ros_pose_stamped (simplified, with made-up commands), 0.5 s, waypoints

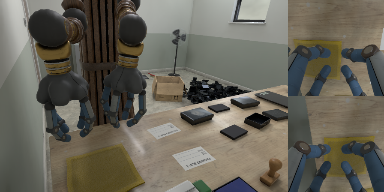R 656 -342 994, -1 9 -100, 72 69 6, 41, tips 0 -31 179, 31 0 179, 0 31 179, -31 0 179. L 658 -193 997, 0 -12 -99, -70 71 -9, 41, tips 0 30 179, 30 0 179, 0 -31 179, -31 0 179. Camera 1145 -380 1297, -81 45 -38, 47 88 4
right_pose: {position: {x: 0.6559, y: -0.3423, z: 0.9940}, orientation: {x: -0.389, y: -0.920, z: -0.039, w: 0.020}}
right_gripper: {position: 0.0415}
right_thumb: {thumb_x: 0.0000, thumb_y: -0.0305, thumb_z: 0.1793}
right_index: {index_x: 0.0305, index_y: 0.0000, index_z: 0.1790}
right_middle: {middle_x: 0.0000, middle_y: 0.0305, middle_z: 0.1790}
right_ring: {ring_x: -0.0305, ring_y: 0.0000, ring_z: 0.1790}
left_pose: {position: {x: 0.6579, y: -0.1934, z: 0.9968}, orientation: {x: 0.376, y: -0.925, z: 0.057, w: 0.025}}
left_gripper: {position: 0.0415}
left_thumb: {thumb_x: 0.0000, thumb_y: 0.0304, thumb_z: 0.1788}
left_index: {index_x: 0.0304, index_y: 0.0000, index_z: 0.1787}
left_middle: {middle_x: 0.0000, middle_y: -0.0307, middle_z: 0.1790}
left_ring: {ring_x: -0.0307, ring_y: 0.0000, ring_z: 0.1787}

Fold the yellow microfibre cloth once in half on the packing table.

right_pose: {position: {x: 0.6573, y: -0.3435, z: 0.9167}, orientation: {x: -0.389, y: -0.920, z: -0.039, w: 0.020}}
right_gripper: {position: 0.0419}
right_thumb: {thumb_x: 0.0000, thumb_y: -0.0304, thumb_z: 0.1793}
right_index: {index_x: 0.0304, index_y: 0.0000, index_z: 0.1792}
right_middle: {middle_x: 0.0000, middle_y: 0.0304, middle_z: 0.1792}
right_ring: {ring_x: -0.0304, ring_y: 0.0000, ring_z: 0.1792}
left_pose: {position: {x: 0.6591, y: -0.1955, z: 0.9186}, orientation: {x: 0.376, y: -0.925, z: 0.056, w: 0.025}}
left_gripper: {position: 0.0417}
left_thumb: {thumb_x: 0.0000, thumb_y: 0.0305, thumb_z: 0.1787}
left_index: {index_x: 0.0312, index_y: 0.0000, index_z: 0.1792}
left_middle: {middle_x: 0.0000, middle_y: -0.0303, middle_z: 0.1793}
left_ring: {ring_x: -0.0304, ring_y: 0.0000, ring_z: 0.1792}
